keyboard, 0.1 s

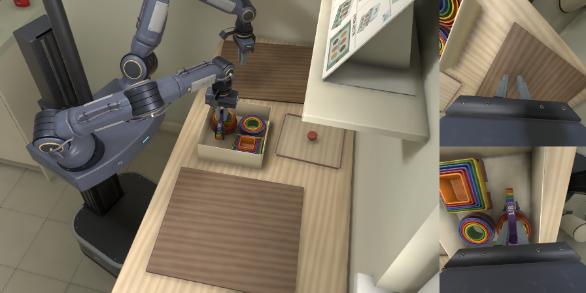R 9 1055 1051, 1 100 0, -97 0 22, 15. L 92 997 1312, 0 100 0, -34 0 94, 18. Base. Camera 1143, 0 76 65, 100 0 0

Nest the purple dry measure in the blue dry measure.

R> f2 x6
